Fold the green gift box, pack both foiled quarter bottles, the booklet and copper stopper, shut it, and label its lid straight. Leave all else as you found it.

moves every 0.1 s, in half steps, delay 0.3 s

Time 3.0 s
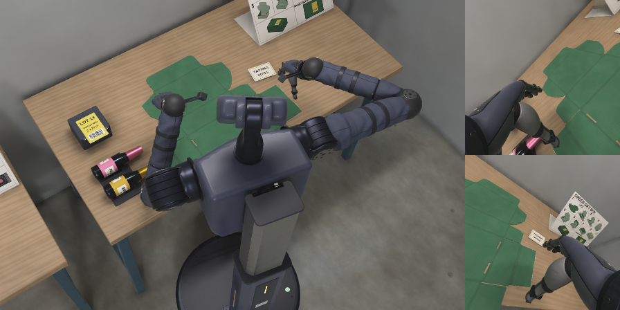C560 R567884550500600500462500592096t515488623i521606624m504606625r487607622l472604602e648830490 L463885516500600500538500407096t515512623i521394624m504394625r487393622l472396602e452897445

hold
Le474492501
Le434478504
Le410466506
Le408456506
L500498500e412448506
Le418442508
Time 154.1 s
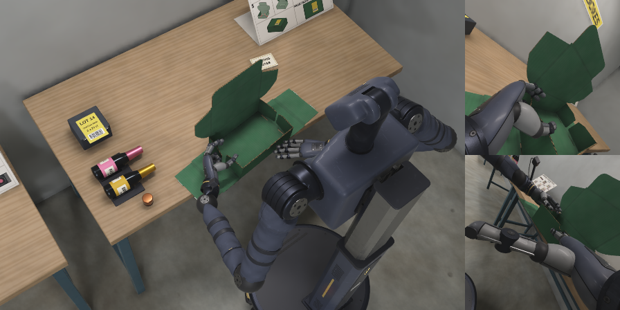C560 R580928493471596503405471511096t622501532i527645596m505653601r482645597l462623585e696881493 L513911496571511569568513428058t520487625i524414625m505414625r490460566l479461559e529897375

R497500500 Lt486511498
L502514497t485511498m499500500
R506500499 Lt484511497
R521500496 Lt483512497
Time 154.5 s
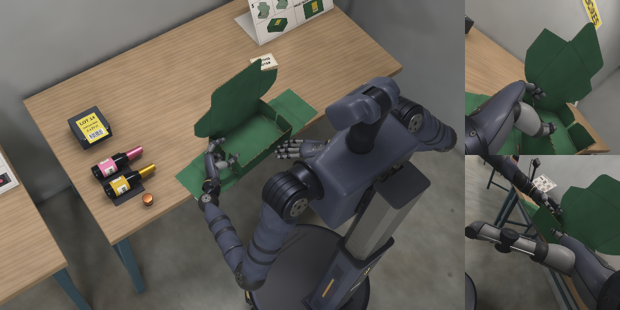C560 R580928493471596503405471511096t622501532i527645596m505653601r482645597l462623585e696882493 L514911497571510569568514428060t520489625i524414625m506414625r490460566l479461559e530898376

R538500493 Lt483512497
R551500496500502500500 Lt491506499i499501500m499501500
R558500509 Lt496498500i499503500m499503500r500500499l500500499
R563502533501504498500 Lt497492500i499505500m499505499r500500497l500500497
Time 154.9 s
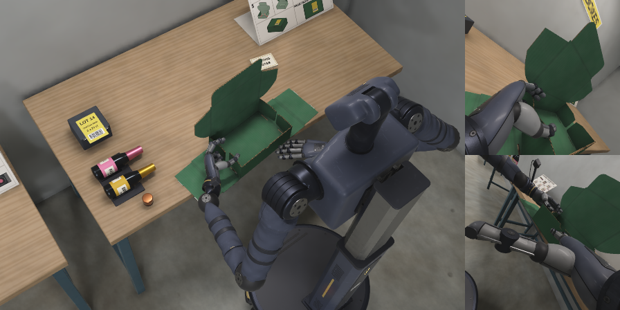C560 R584928492471596503405471511096t622501532i527645596m505653601r482645597l462623585e700877492 L514910497571510569568514428062t518491624i524414625m507414625r490460566l479461559e530898376

R566502552500506497500 Lt496493499
R567500561500508497500 Lt495499500i500501500m499502500r500500497l501500497
R566500562501508498500 Lt495503500i500498500m499500500r500500497l501499498
R565502564501508498500 Lt494505500l500499498
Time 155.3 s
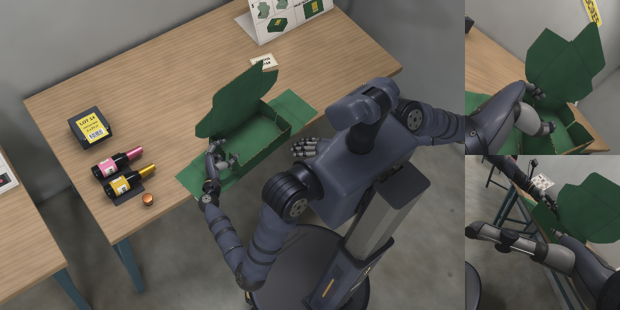C560 R598928498472596504405471514096t622501532i527645596m505653601r482645597l462623585e710862494 L514911496571511569568514428052t521484624i523419625m507416625r490460563l479461557e530898376

R560502560500508497500 Lt494505500i500497500m499500500r500499499
R548502546500506497500 Lt494505500m499500500l500500501
R532502531501504498500 Lt494505500r500499501
R515502516 Lt494505500r500500502l500500502
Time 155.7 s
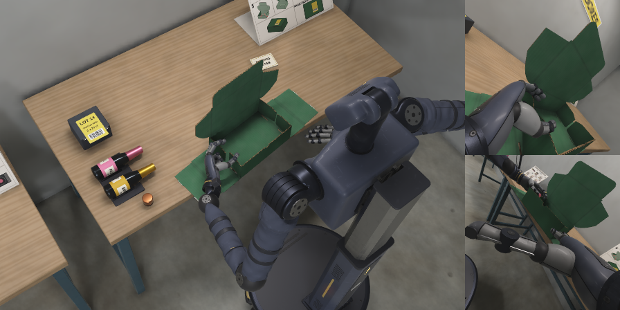C560 R613928512472596505406472520096t622501532i527645596m505653601r482645597l462623585e716847497 L514911496571510569568514428054t521485625i523416625m507415625r490460561l479460554e530898376

Lm499500500l500500502
Lt494505500r500500502
hold
Ll500501501
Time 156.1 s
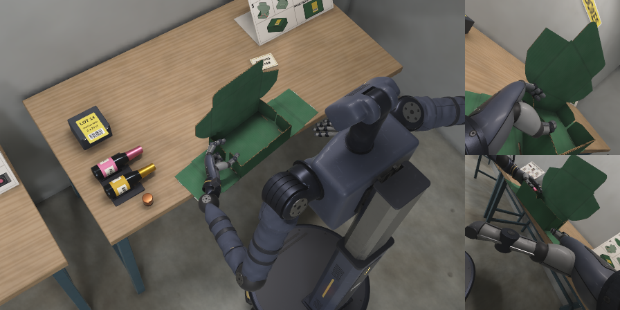C560 R617929516473596506406472521096t622501532i527645596m505653601r482645597l462623585e717843498 L514911497571510569568514428056t521486625i523415625m507415625r490460562l478460557e530898376

Lm499499500r500500501
R501498498
hold
R498500499 Li501499500l501500501
Lr500500501
hold
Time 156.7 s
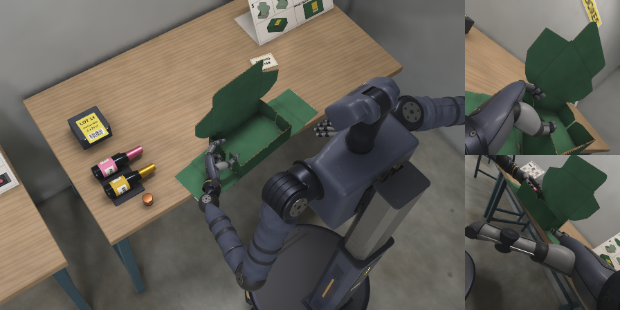C560 R617928516473596506406472521096t622501532i527645596m505653601r482645597l462623585e717843497 L514911497571510569568514428056t521486625i523415625m507414625r490459564l478461558e530898376

hold
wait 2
Re501506488 Lt494505499
hold
Re502506487
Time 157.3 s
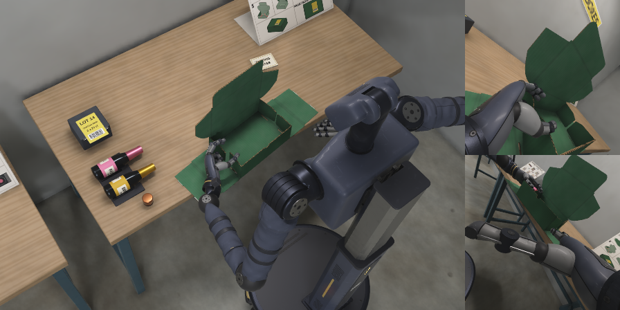C560 R617928515473596506406472521096t622501532i527645596m505653601r482645597l462623585e717843497 L514911497571510569568514428057t521486625i524415625m507414625r490459565l479461559e530898376

hold
Re502508484
Re503510480
R500500500e503510480
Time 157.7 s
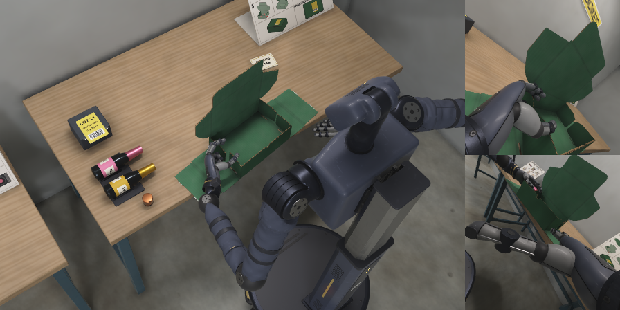C560 R617928515473596506406473521096t622501532i527645596m505653601r482645597l462623585e717844494 L514911497571510569568514428057t522486624i524415625m507414625r490459565l479461559e531898376

Re501512478
Re500516473
Re501520463
Re497528450
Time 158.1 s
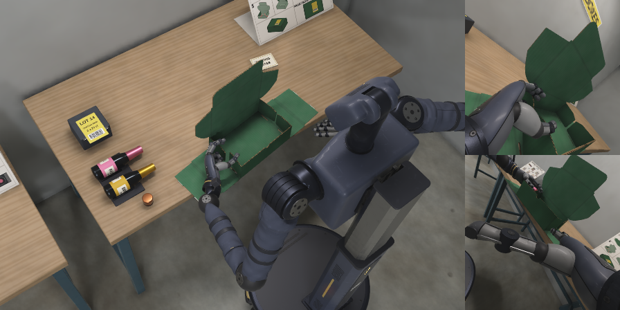C560 R617928515473596506406473522096t622501532i527645596m505653601r482645597l462623585e718847490 L514911497571510569568514428057t522486624i524415625m507414625r490459565l479461559e530898376

Re493538437
Re485548424
Re475556411
Re463560407
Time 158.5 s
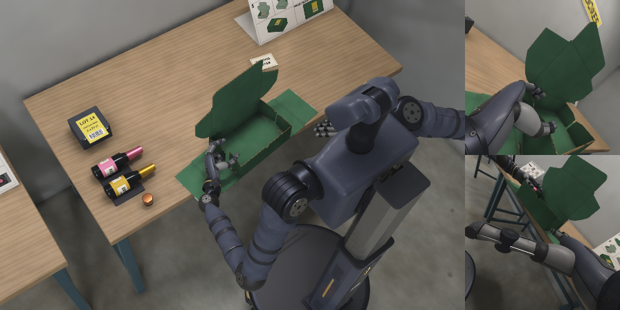C560 R617928515473596506406472521096t622501532i527645596m505653601r482645597l462623585e717853479 L514911497571510569568514428057t522486624i524415625m508414625r490459565l479461559e530898376

Re451562408
Re441564413
Re432562421
Re449542449
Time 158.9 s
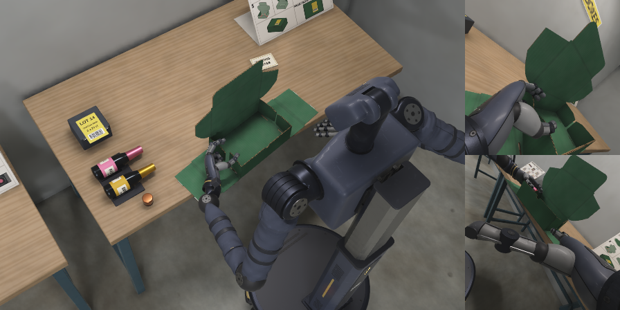C560 R617928515473596506406472521096t622501532i527645596m505653601r482645597l462623585e709866459 L514911497571510569568514428057t522486624i524415625m507414625r490459565l479461559e530898376

hold
hold
R499498504
R487488518498496499500
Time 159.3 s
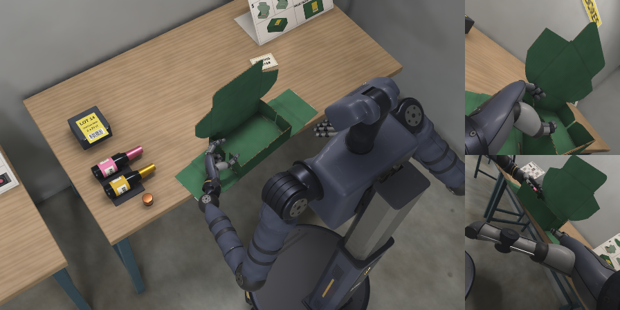C560 R617928515473596506406472521096t622501532i527645596m505653601r482645597l462623585e699875448 L514911496571510569568514428057t522486624i524415625m508414625r490459565l479461559e530898376

R470474533498490499500
R458462549501486498500
R452458557501484498500e488536599
R451454558498484499500
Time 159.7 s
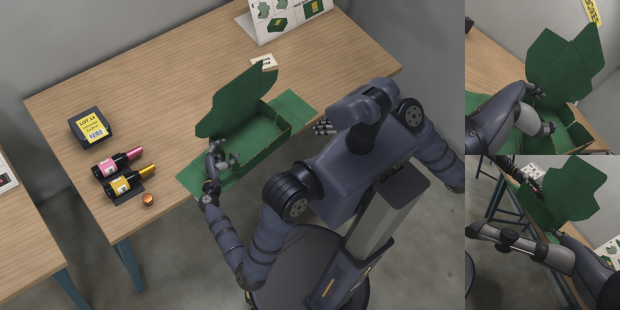C560 R614925519473596505405473518096t622501532i527645596m505653601r482645597l462623585e699878455 L514911496571510569568514428057t522486624i524415625m507414625r490459565l479461559e530898376

R451454558498484499500
R449454557500484500500
R450454560501484498500
R450454560501484498500
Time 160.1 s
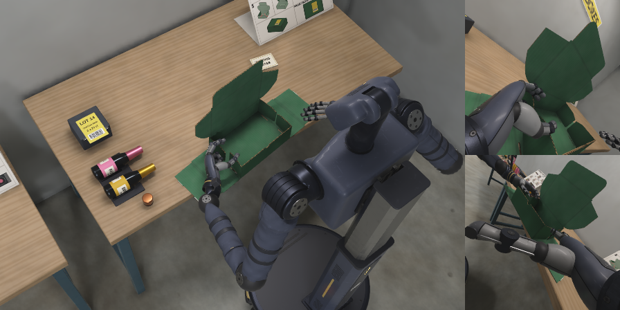C560 R602914533474597501403474504096t622501532i527645596m505653601r482645597l462623585e696884479 L514911497571510569568514428057t522487624i524415625m508414625r490459565l479461559e530898376

R449454557500484500500e451502601
R449456557498484499500e445500593
R452458557500486500500
R456472552500490500500
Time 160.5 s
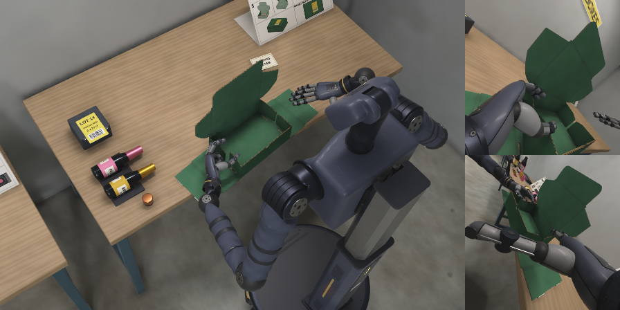C560 R593906544476597498403475494096t622501532i527645596m505653601r482645597l462623585e688885503 L514911497571510569568514428057t522487624i524415625m508414625r490459565l479461559e530898376

R461488545
R462496544
R463498542502500501500
R465500539
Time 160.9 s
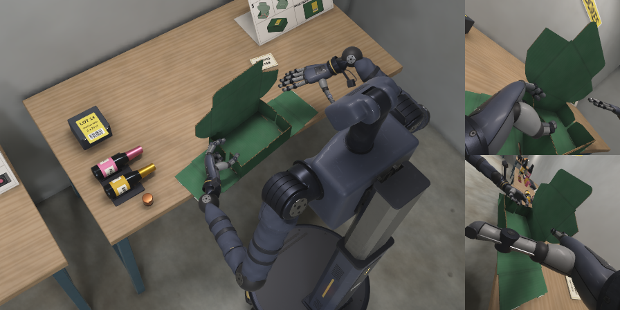C560 R583899556477597496404476486096t622501532i527645596m505653601r482645597l462623585e676884519 L514911497571510569568514428057t522487624i524415625m508414625r490459565l479461559e530898376

R469500534r499501499
R482500521
R498500506r498500500
R519500492r498500500
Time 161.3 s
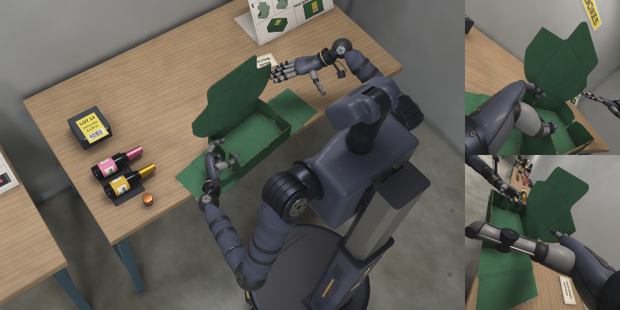C560 R576899564476597496404476486096t622501532i527645596m505653601r483644598l462623585e667883525 L514911497571510570568514428059t522487624i524415625m508412625r490459565l479461559e530898376

R538500483r498500501
R554502478r500500501
R564500475r501500500
R558500476
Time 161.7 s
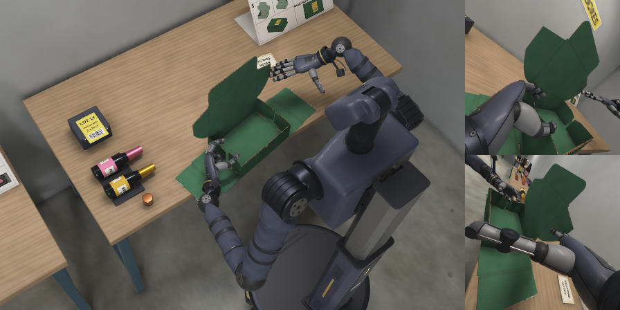C560 R579899564476597497404476486096t622501532i527645596m505653601r481645597l462623585e670883524 L514911497571510570568514428058t522487624i524415625m508413625r490459565l479461559e530898376

R543500483r501502497e535496474
R522500491r500505494
Rr500505494
hold
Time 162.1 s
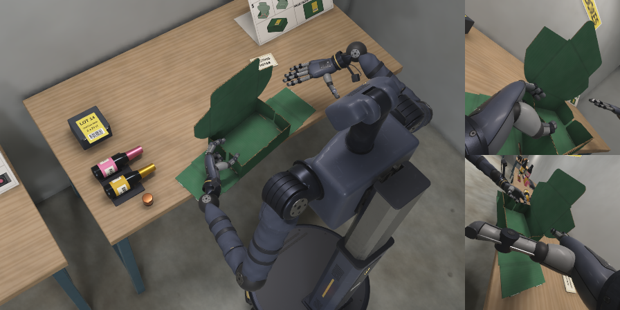C560 R592899559476597497404476486096t622501532i527645596m505653601r482643600l462623585e682881517 L514911497571510570568514428058t522487624i524415625m508414625r490459565l479461559e530898376

Rr500500499
Rt496494517i498490511m499478517r504477520l505493508
Rt480485548i494461529m499455524r505466525l510480518
Rt455482568l509482516
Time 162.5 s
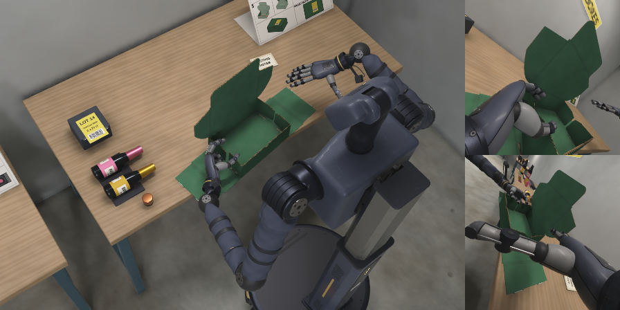C560 R592899558476597496404476486096t622501532i527645596m505653601r482647595l462623585e682881516 L514911497571510569568514428058t522487624i524415625m508414625r490459565l479461559e530898376

Rt427489567m500478507r502486507l505489508
Rt413502545m500492501r501490503l501497502
hold
Rt466506506l501502499
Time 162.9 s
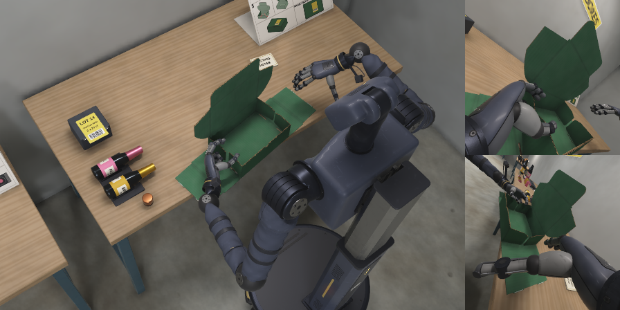C560 R592899558476597496404476486096t579481601i521606624m504610625r487614619l471604602e682881516 L514911497571510570568514428058t522487624i524415625m508414625r490459565l479461559e530898376

Rt492503501r500498501
Rt497500500
Rt499500500
hold
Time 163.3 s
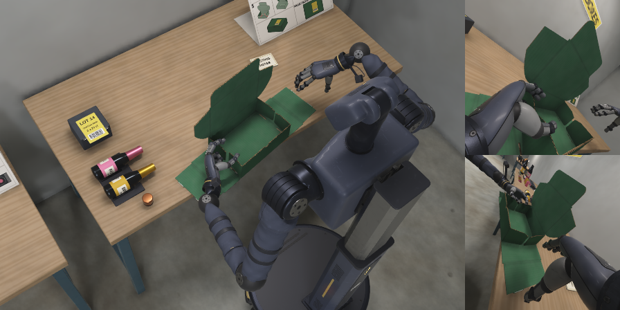C560 R592899558476597496404476486096t516488623i521604625m504607625r487607621l472602603e682881516 L514911497571510569568514428058t522487624i524415625m508414625r490459565l479461559e530898376

hold
R491506506500508497500t500506501i500498500m500497500r500498500l500498501
R482512511498516493500t500516501i500490500m500488500r500489500l500491505
R472516517497520490500t500516501i500490500m500487500r500488500l500490505
R468518519498524489500t500513500i500492499m500488500r500489500l500490504
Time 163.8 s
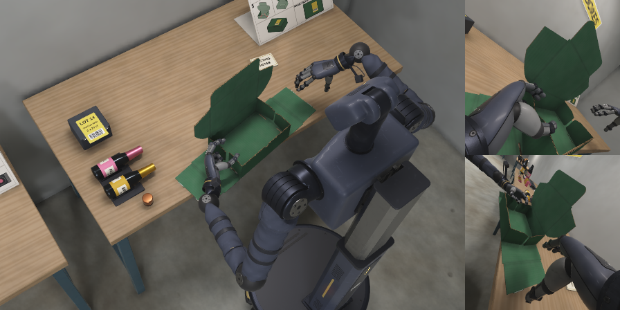C560 R591900559478597497403477490096t515491624i521601626m504605625r488605622l473601604e682882516 L514911497571510570568514428058t522487624i524415625m508414625r490459565l479461559e530898376

R467518520498526489500i500491499m500488500r500489500l500491502
R467518520498526489500t500504500i500499500m500499500r500492500l500497501
R466518519498526489500t500514500i500494500m500497500r500493500l500497500
R466518519498526489500t500503500m500497500r500498500
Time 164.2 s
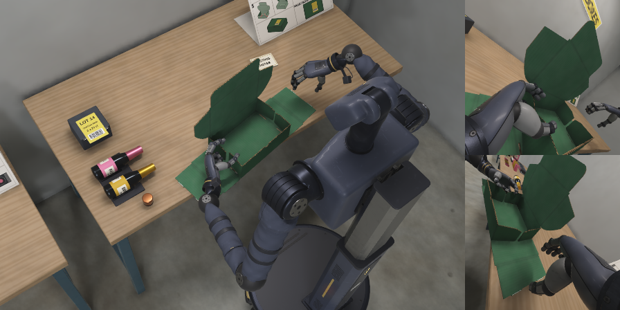C560 R586904563485599498401485506069t515506624i521590625m504590625r488592622l473589609e676883519 L514911497571510570568514428058t522487624i524415625m508414625r490459565l479461559e530898376

R468518519498526489500t500507500i500495500m500497500r500497500
R468518519498526489500t501514499i500490500m500493500
R467520520498526489500t500497500i500499500m500497500
R467520520497526488500
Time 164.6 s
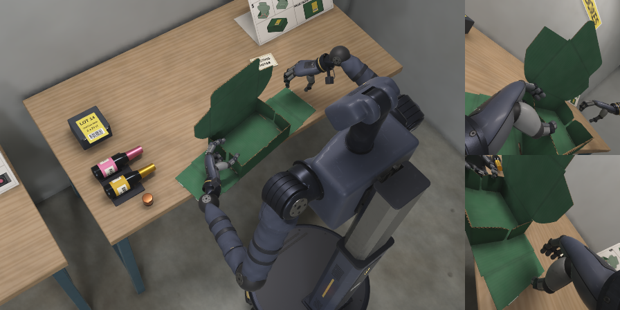C560 R579908567493600498404494526057t515514624i521584625m504586625r488585622l473586609e668885522 L514911497571510570568514428058t522487624i524415625m508414625r490459565l479461559e530898376

R467518520497526488500m500501500
R467520520498526489500
R471526518500522490500
R478532513499518492500
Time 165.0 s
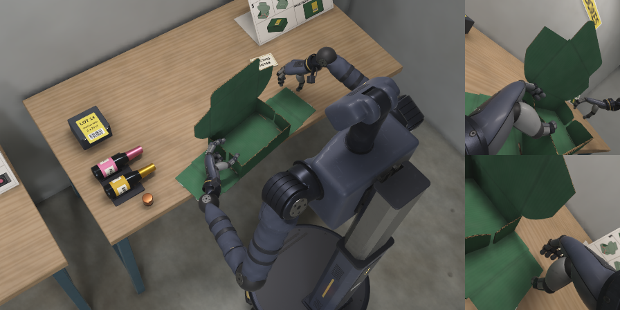C560 R572912572502600496411504545056t515512624i521583625m504583625r488584622l473586609e657887525 L514911497571510570568514428058t522487624i524415625m508414625r490459565l479461559e530898376

R487540508
R496546502501504498500
R501548498
R502544497
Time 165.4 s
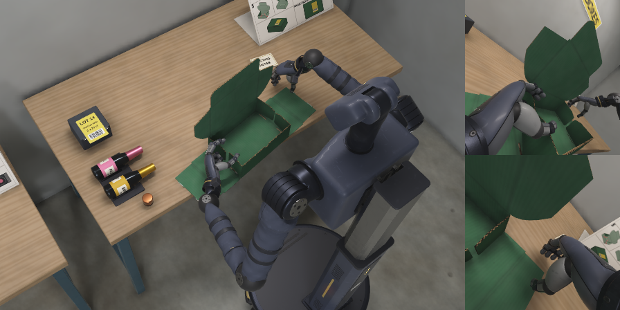C560 R567919575507600494418509556058t515511624i521583625m504583625r488584622l473586609e650889525 L514911497571510569568514428058t522487624i524415625m508414625r490459565l479461559e530898376

R508528493
R511512488
R508502493
hold
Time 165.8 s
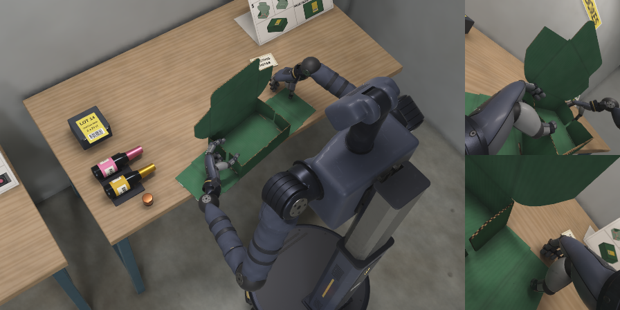C560 R568928574508600495418509557058t515511624i521583625m504583625r488584622l473586609e651891521 L514911497571510569568514428058t522487624i524415625m508414625r490459565l479461559e530898376

R500500500
hold
R501500498 L500510500500502500500
R508500493500502500500 L500510500500504500500
R512500487500506500500 L500510497500508500500
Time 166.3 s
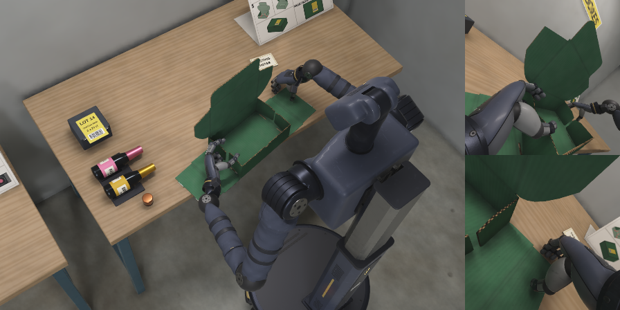C560 R569928573508600495418509557058t515511624i521583625m504583625r488584622l473586609e652891521 L514911497571510569568514428058t522487624i524415625m508414625r490459565l479461559e530898376

R518502483500508500500 L500508497498510499500
R520502480500508500500i501499500 L498508499498510499500
R520502480498508499500i501498500 L498510499500510500500
R520502480498508499500m500499500 L498510499500510500500
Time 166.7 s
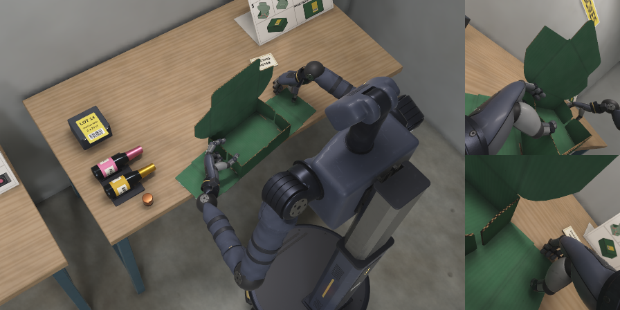C560 R572928570507600495421508560059t515511624i520584625m504584625r488584622l473586609e655892518 L514911496575510566564514425057t522486624i524414625m508414625r490459565l479461559e528898377

R520504480498508499500 L498508499500510500500
R519502482498506499500 L498508499500508500500
R519502482498506499500 L498508499500508500500
R519502482500508500500 L497508500499508502500
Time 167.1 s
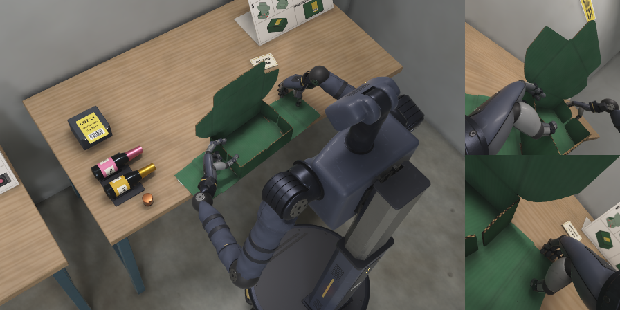C560 R577928566506600494425508565058t515511624i521584625m504584625r488584622l473586609e660893515 L514911496579510560559514420058t522488624i524414625m508414625r490459565l479461559e525897378

R519502482500508500500
R515502484498506499500i500498500 L498510499498502499500
R509502492i500497501
R501500498
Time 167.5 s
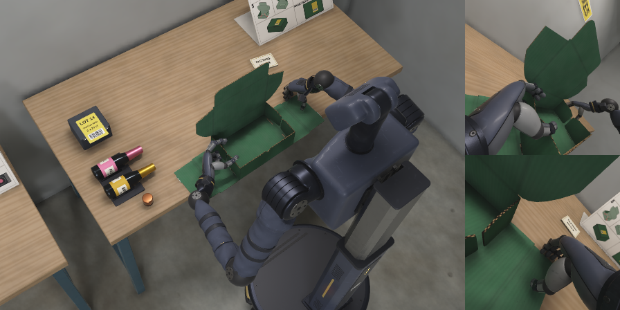C560 R581928562506600494428508569058t515511624i521584625m504584625r488584622l473586609e664894511 L514911496582511556555514417059t522489624i524414625m508414625r490459565l479461559e522897380

R498484503
R495464506
R500448500i500500499
R508448486i500502499
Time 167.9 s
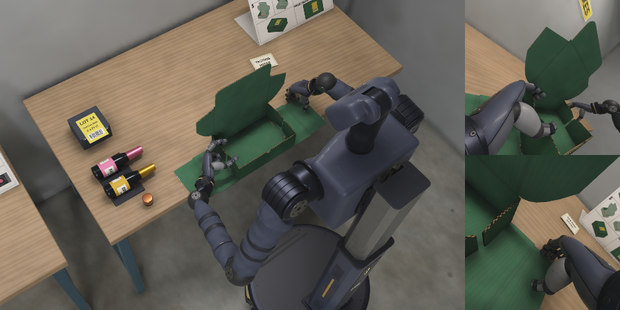C560 R582926560506600493429509570057t515511624i521582626m504583625r488584622l473586609e665894510 L514911496582510556554514417059t522489624i524414625m508414625r490459565l479461559e522897380

R523462467e520498487
R536478449
R542484441
R541486443
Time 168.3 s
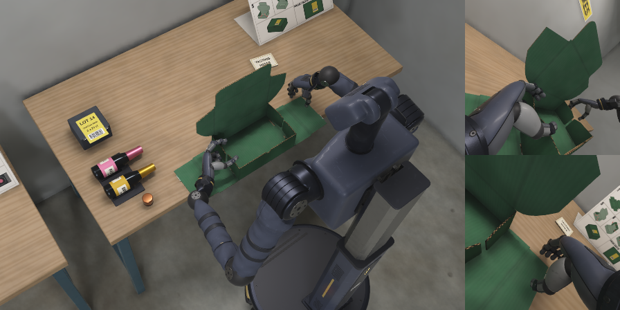C560 R584916557506600494429509570058t515511624i521583625m504583625r488584622l473586609e667893511 L514911496582510556554514417059t522489624i524414625m508414625r490459565l479461559e522897380

R533490452
R524492465
R512496481
hold
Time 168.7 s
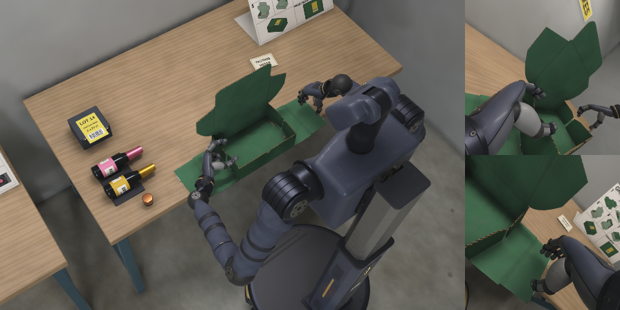C560 R593913545506600494429508570058t515511624i521583625m504583625r488584622l473586609e677891504 L514911495582510556554514417059t522488624i524414625m508414625r490459565l479461559e522897380

hold
hold
Rt509490500i500508500m500509500r500509500l501501500
Rt513485501i499505501m500515501r500515499l500513496
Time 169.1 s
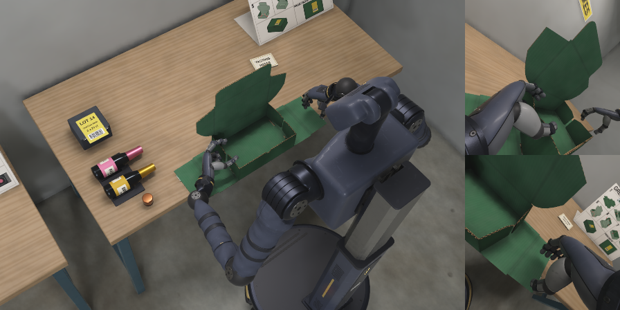C560 R595912542506600494429509570058t515511624i521583625m504583625r488584622l473586609e679891502 L514911496582510556554514417059t522489624i524414625m508414625r490459565l479461559e522897380

Rt513480498i500515498m500515500r499515499l499513496
Rt513477494i502515497m501516498r498515497l497511496
Rt513477490i503515497m501516498r498515496l496506497
Rt512482491i502515496m500516497r498515496l496505497
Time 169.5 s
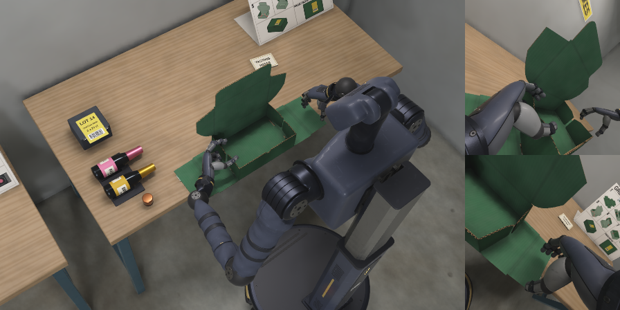C560 R595912542506600493429509570083t527496625i521591625m504597626r487597621l473596606e679891503 L514911496582510556554514417059t522488624i524414625m508414625r490459565l479461559e522897380

Rt513487490i501515495m500515496r499515494l497506496
Rt512493492i501514494m500515495r499514493l498508495
Rt514494491i501514492m500515493r499514492l498509494
Rt513498494i501512493m500515493r499513492l498508494
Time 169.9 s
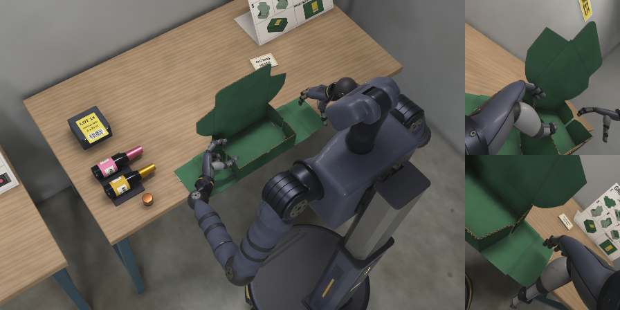C560 R595912542506600493429509570096t543474615i524612620m504616623r485616616l468603602e679891503 L514911496582510556554514417059t522488624i524414625m508414625r490459565l479461559e522897380

Ri501512492m500513492r499510493l498507494
Rt509500495i501510492m500510494r499507495l498506494
R501502498t512498492i501507494m500507496r499505497l497507493
R518510486504496505500t513499491i501507494m500505498r500504498l497507493
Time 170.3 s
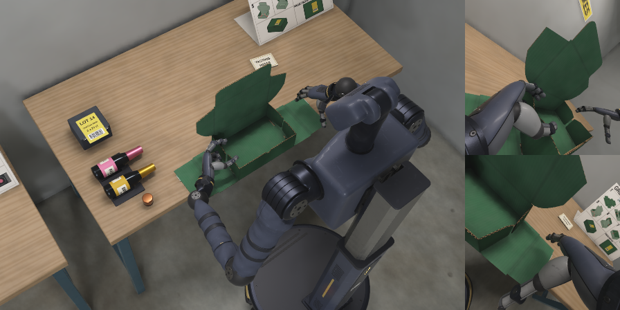C560 R595912542506600493429509570096t560472608i525629611m504636614r484633606l465614595e679891503 L514911496582510556554514417059t522488624i524414625m508414625r490459565l479461559e522897380

R538522473507490510500t510501494i501507493m500504498r500504498l498505494
R557534461511484516500t511501492i501505494m500505497r500504497 L500508500
R566540452511480518500t510502493i501504495m500505497r499504496l499502497e603438387
R573542447513478520500t510502493m500505497r499504496e589426372
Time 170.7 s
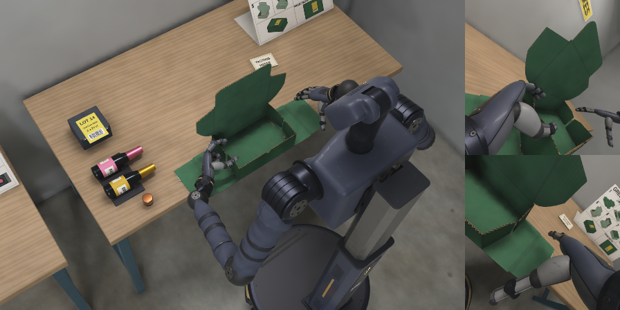C560 R599915539503600496426504568096t574471599i526639603m504644609r483639603l462623586e687888496 L514911496582510556554514417059t522489624i524414625m508414625r490459565l479461559e522897380

R578544446516478519500t510502493i500502498m500505496e585402391
R579546445516478519500t510503492m500504496l499503496e583374440
R577548445514478521500t511502488l499503496e571364496
R556540462508484516500t511500486e542406517
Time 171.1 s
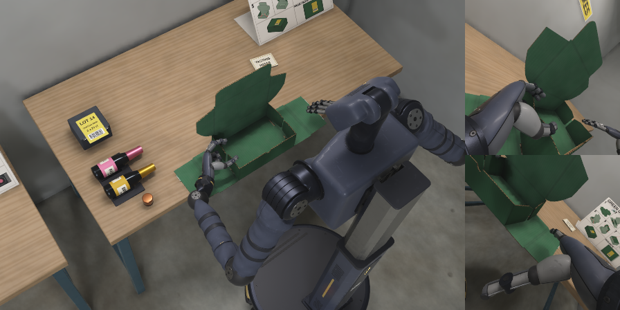C560 R614924528488599506417486554096t587476592i527643597m504651605r482644598l462623586e708871471 L514911496582510556554514417059t522489624i524414625m508414625r490459565l479461559e522897380

R529528484504494508500t510502487l500501499e514464515
R510522493502498504500t509502488e502494504
R509522492502498504500t508501486e497506490
R513524492t508502485e493514472
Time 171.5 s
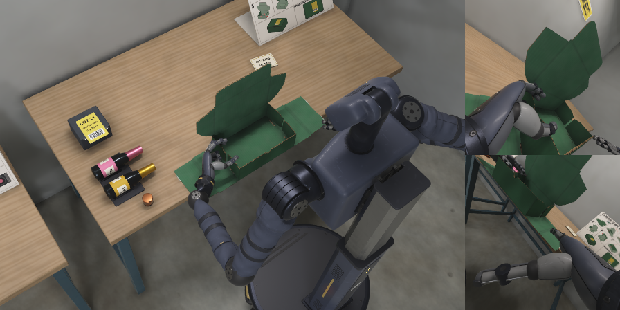C560 R626931520475596512414472543096t601484579i527643597m504653602r482644598l461626582e718851472 L514911496582510556554514417059t522489624i524414625m508414625r490459565l479461559e522897380

R513522492502498501500t507500483e488524453
R510520493503496502500t506503484e479534434
R509526494504498505500t506504485e466548422
R511552496504500508500t505505487e445568416
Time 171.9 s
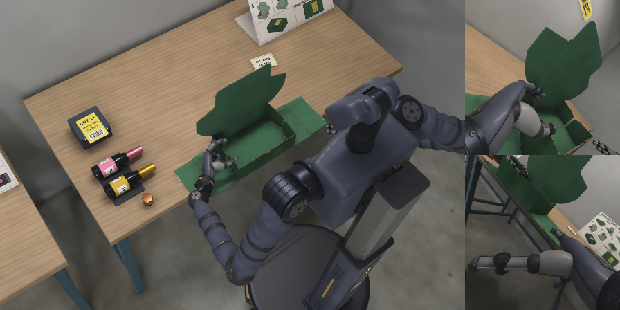C560 R629936519473595512414470542096t612489562i527643597m504653602r482644598l461625583e716853466 L514911496582510556554514417059t522489624i524414625m508414625r490459565l479461559e522897380

R504570501504502508500t503503490
R486556512504502505500t503504485
R474534525502502501500t503505486
R466516535
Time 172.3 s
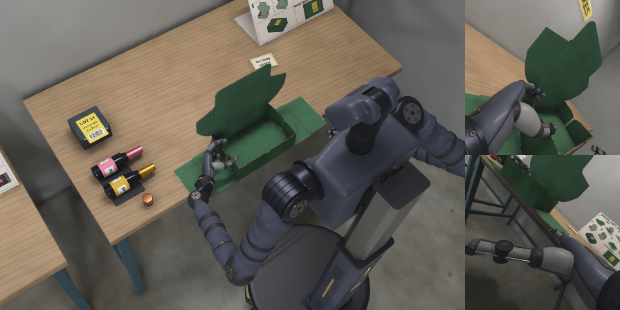C560 R630947518467593515416464541096t619496546i527643597m504653602r482644598l461625583e705867450 L514911496582510556554514417059t522489624i524414625m508414625r490459565l479461559e522897380

R464500538500500500500t501502495
R469486534500498500500
R475472526500496500500e524486558
R487458518500492500500r500501500e532470554
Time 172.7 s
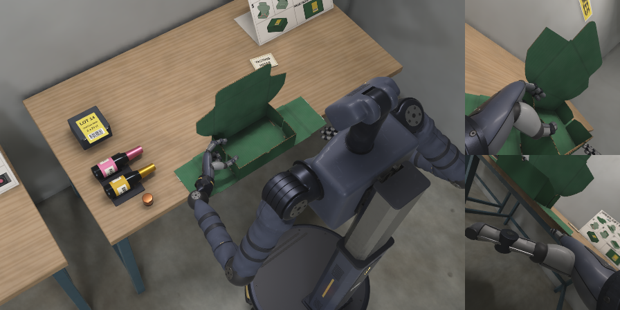C560 R624951525467593516417463541096t622502533i527643597m504653602r482644598l461625583e703874457 L514911496582510556554514417059t522489624i524414625m508414625r490459565l479461559e522897380

R496448512500488500500e532462544
R499448512500482500500m500501499e525466539
R498452513500476500500m499502498r500500499e518474539
R496454515499474502500m499502497r500501498e513478540
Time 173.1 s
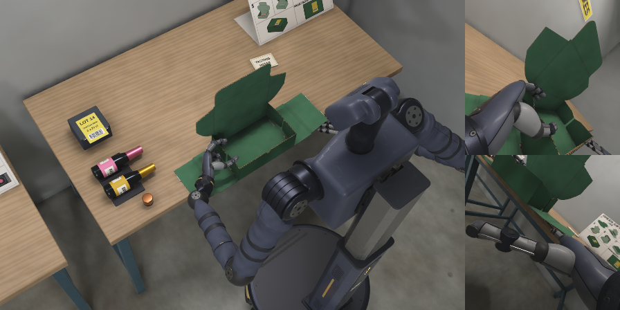C560 R621943529466593514414463536096t622502532i527643597m505653603r482646597l461625583e709869469 L514911496582510556554514417060t522489624i524414625m508414625r490459565l479461559e522897380

R494456515499474502500r500502497
R488462513500476503500r500504494
R483466512500476503500i500500499m501501498
R482468511499474502500i501502497m502500500
